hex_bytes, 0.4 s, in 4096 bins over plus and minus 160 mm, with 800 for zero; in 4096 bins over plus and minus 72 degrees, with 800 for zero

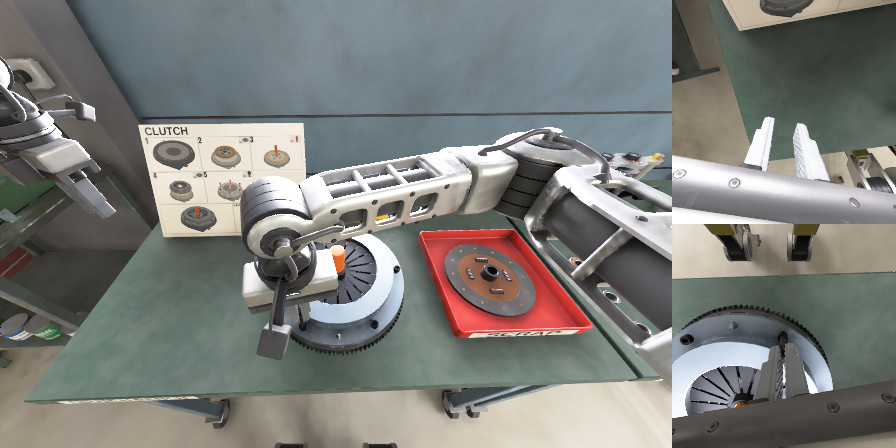R -57 354 153, 0 100 0, -97 0 -23, 5. L -419 259 298, 0 100 -1, 94 -1 -34, 24. Base. Head 0 45. Camera 491, 0 71 71, 100 0 0

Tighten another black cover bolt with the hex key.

8097DF803806800A94FFD800800800800800800C8E800800800800800
